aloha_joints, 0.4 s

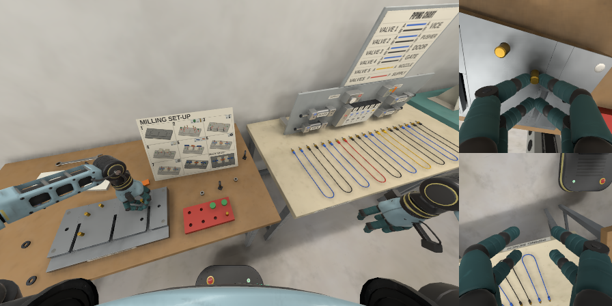R joints 109 120 -119 129 75 -86 -78, 269 -451 162, 0 0 -100, 0 100 0, 40, tips 19 -28 131, 19 28 131, -19 28 131, -19 -28 131. L joints 54 75 -82 104 -99 70 -31, 375 356 56, -12 -7 -99, 50 -86 0, 7, tips 19 10 130, 19 -13 131, -19 -7 129, -19 5 129. Torso joints 821. Base. Head 0 50. Camera 129 0 667, 65 0 -76, 0 -100 0
[0.935, 1.306, -1.427, 1.813, -1.728, 1.224, -0.538, 0.06, 0.019, 0.010, 0.130, 0.019, -0.013, 0.131, -0.019, -0.007, 0.129, -0.019, 0.005, 0.129, 1.908, 2.098, -2.079, 2.251, 1.308, -1.509, -1.368, 0.35, 0.019, -0.028, 0.131, 0.019, 0.028, 0.131, -0.019, 0.028, 0.131, -0.019, -0.028, 0.131, 0.821, 0.000, 0.000, 0.000, -0.001, 0.868]

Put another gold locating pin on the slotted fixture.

[0.934, 1.307, -1.427, 1.813, -1.727, 1.223, -0.539, 0.13, 0.019, 0.015, 0.131, 0.019, -0.017, 0.131, -0.019, -0.012, 0.129, -0.019, 0.009, 0.129, 1.908, 2.099, -2.079, 2.252, 1.308, -1.510, -1.369, 0.36, 0.019, -0.028, 0.131, 0.019, 0.028, 0.131, -0.019, 0.028, 0.131, -0.019, -0.028, 0.131, 0.821, 0.000, 0.000, 0.000, 0.000, 0.868]
